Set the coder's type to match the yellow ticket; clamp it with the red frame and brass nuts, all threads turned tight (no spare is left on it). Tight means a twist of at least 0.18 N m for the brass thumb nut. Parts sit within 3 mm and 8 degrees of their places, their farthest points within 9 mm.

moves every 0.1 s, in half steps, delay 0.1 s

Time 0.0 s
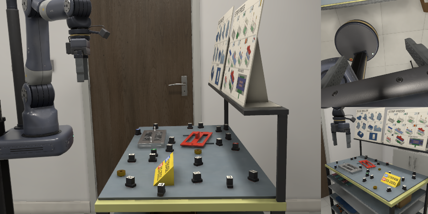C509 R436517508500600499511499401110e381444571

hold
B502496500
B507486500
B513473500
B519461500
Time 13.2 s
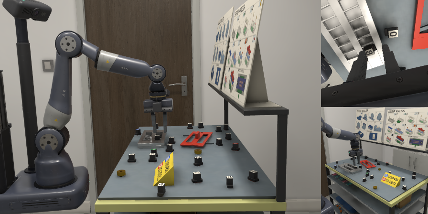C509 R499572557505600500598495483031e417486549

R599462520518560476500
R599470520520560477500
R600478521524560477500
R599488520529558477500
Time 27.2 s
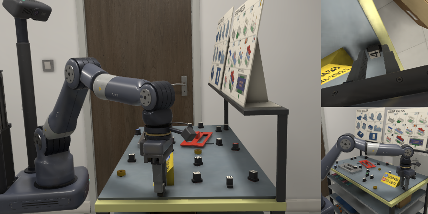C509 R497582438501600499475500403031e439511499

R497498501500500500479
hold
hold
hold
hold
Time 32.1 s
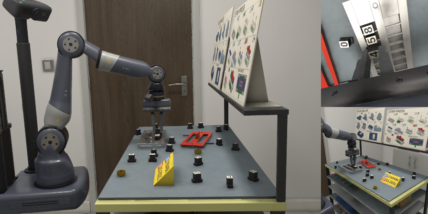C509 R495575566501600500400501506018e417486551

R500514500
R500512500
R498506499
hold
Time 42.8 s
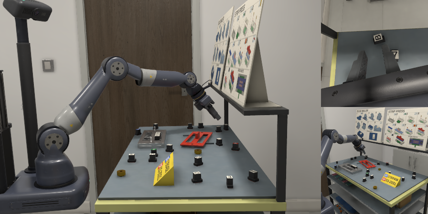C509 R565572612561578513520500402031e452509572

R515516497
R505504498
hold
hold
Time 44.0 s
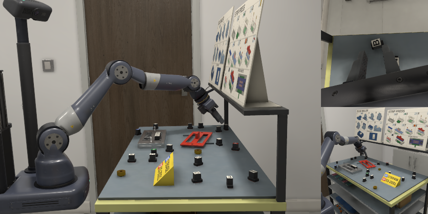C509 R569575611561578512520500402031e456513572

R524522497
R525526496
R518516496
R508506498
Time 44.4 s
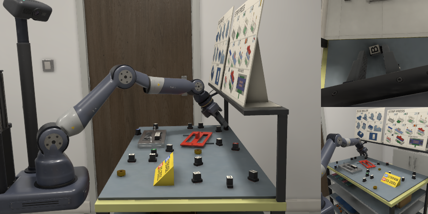C509 R573580611561578512520500402031e460518573

hold
hold
R499498497500500500479
hold
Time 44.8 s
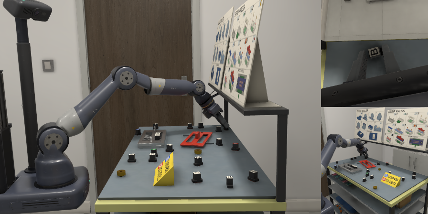C509 R574581611561578512520500402029e461519573

hold
R496498498
R496496498
R485486499
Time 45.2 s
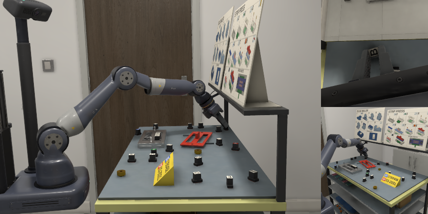C509 R574581611561578512520500402018e461519573

R472472501
R461458501
R453452502
R449448502
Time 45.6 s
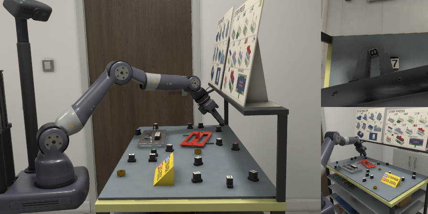C509 R568574611561578512520500402018e456514572

R448448499501502503500
R450448491503512506500
R452452480505526512500
R450468466504540518500
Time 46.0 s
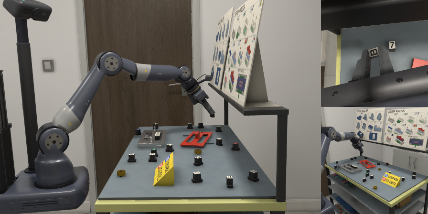C509 R557564610559580510514502401018e447504570

R450484454505552521500
R448494449505560521500
R447498448503562520500
R447502451500564516500
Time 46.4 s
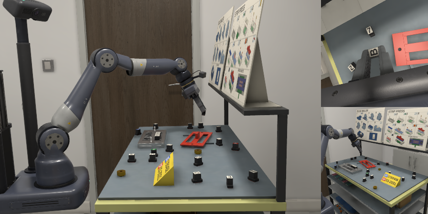C509 R546561601547588492474505404018e443501570

R447508451498564512500
R447512451495564509500
R447514451493562505500
R447518451487562502500
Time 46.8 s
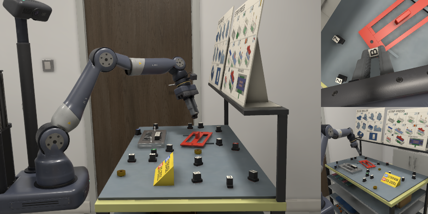C509 R535563591531591472432500426018e442500570

R446524450487564499500
R449526451484562496500
R449528451482560492500
R452534455482554490500
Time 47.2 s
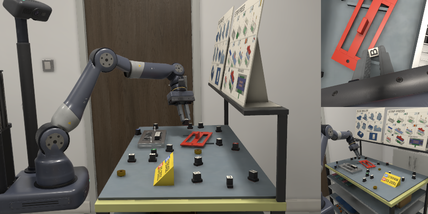C509 R524568580514586451406496465018e442501571

R457536458482548490500
R469536469486534492500
R484532484491518495500
R492520493
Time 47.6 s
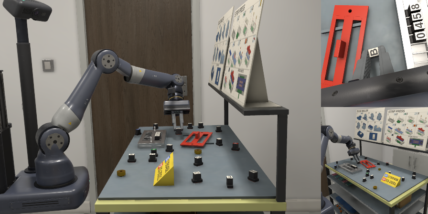C509 R516575573503580440400499494018e443502572

hold
hold
hold
R499506497
R499514497501500498500
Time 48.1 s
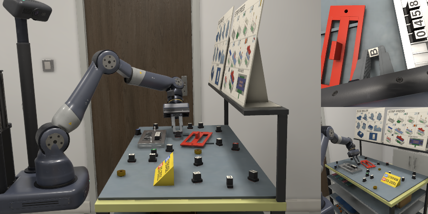C509 R516578572502579439400500497018e444503572

R499514497
R499508497
hold
hold
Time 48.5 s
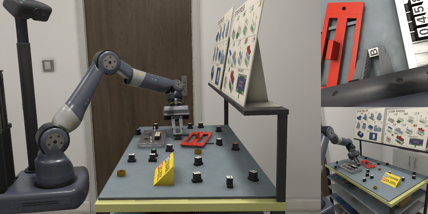C509 R516581572502579439400501497018e444503573

R498500499
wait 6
R498500499502502501513
hold
R499500497500500500500
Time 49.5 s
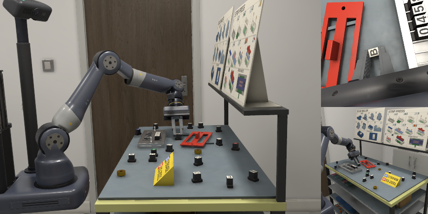C509 R516581572502579439400500498023e445503573

hold
R498490499
R498474499504500500500
R498466499516500500500
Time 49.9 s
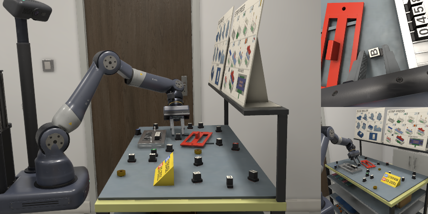C509 R516580572502579439400500497031e445503573

R498468499532500499500
R498478499545500502500
R498490499552500501500
R500500500552500501500
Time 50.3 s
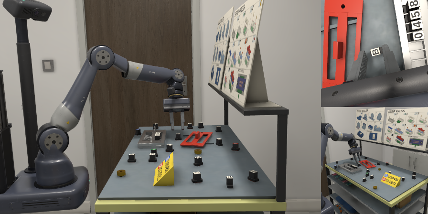C509 R516575572501592461400500497031e440498566

R499504502550500500500
R499506502543500501500
R498508499531500501500
R498506499520500502500
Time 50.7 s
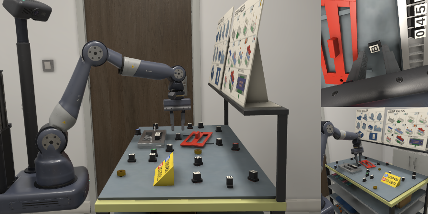C509 R516576573501600494400501497031e437494558

hold
hold
hold
R498512499
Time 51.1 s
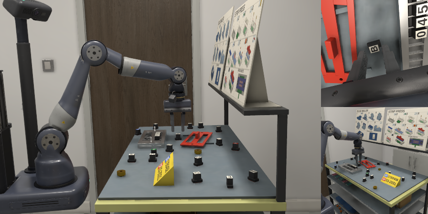C509 R516576573500600500400500497031e436494556

R498526499501500498500
R500528500
R498520499
hold
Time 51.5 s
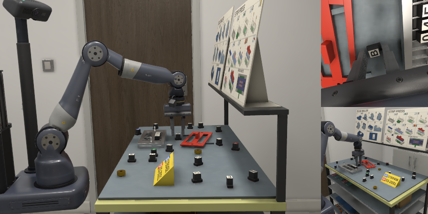C509 R516581573501600500400501497031e437494556

hold
hold
R499500497500500500479
hold
hold
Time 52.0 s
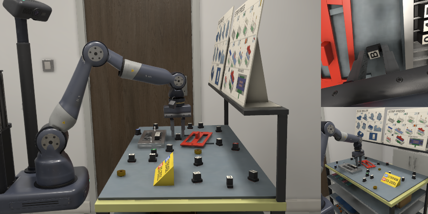C509 R516582573501600500400501497025e438495556

hold
hold
hold
R493488501500502500500
R481470501
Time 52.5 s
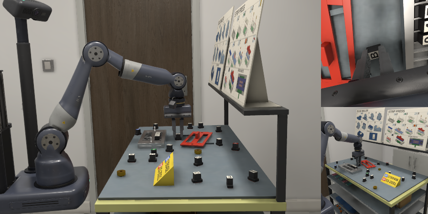C509 R516582573501600500400501497018e438495556

R464450503500504500500
R445438504500506500500
R433446506500508500500
R425470507500508500500
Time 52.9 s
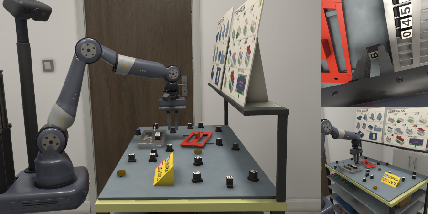C509 R509573574501600500400501501018e429490555

R438496505500506500500
R461512501502504501500
R481516501
R493508501
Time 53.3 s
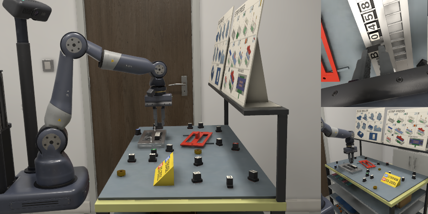C509 R496571575501600500400501505018e418486553

hold
hold
R499516497
R499532497
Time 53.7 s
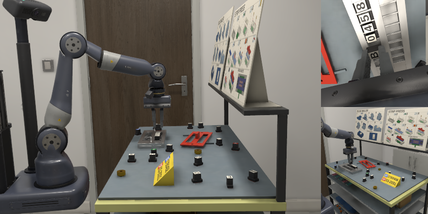C509 R495572575501600501400501506018e418486553

R499530497
R500520500
R500514500
R498512499
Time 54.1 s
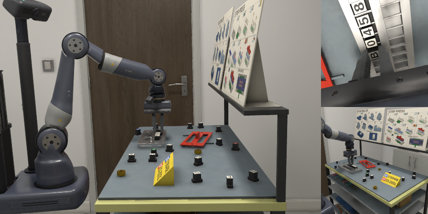C509 R495578575501600501400501506018e420487554

hold
hold
hold
hold
R500498500500502500513
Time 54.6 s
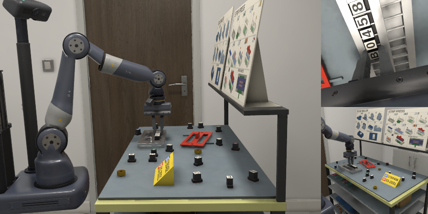C509 R495579575501600501400501505018e420487554

hold
hold
R499500497
R499496497
